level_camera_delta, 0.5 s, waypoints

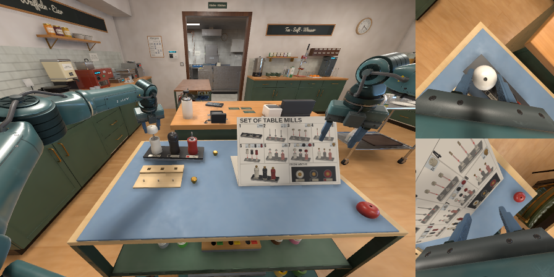R 413 231 381, 10 98 14, 83 0 -56, 62. L -267 298 595, -20 92 33, 85 0 53, 48. Base. Camera 1310, 0 51 86, 100 0 0

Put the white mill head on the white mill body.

R500500500 L500510500500500500490 B500500500
